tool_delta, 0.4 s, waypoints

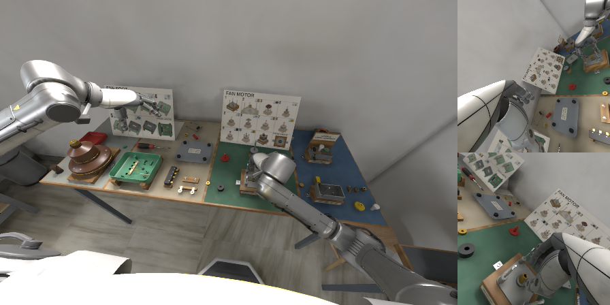R 117 577 384, -1 100 5, -18 -5 98, 25, tips 15 30 134, 25 71 136, 7 71 135, -11 43 71. L -317 344 453, -5 96 27, -77 14 -62, 104, tips 9 10 133, 25 -112 135, 7 -113 135, -11 -113 131. Base. Head 7 49. Camera 682, 0 75 66, 100 0 0

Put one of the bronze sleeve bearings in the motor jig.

R499498535500500500500t500500500m500500500r500500500 L500500500t500500500m500500500 B500500500
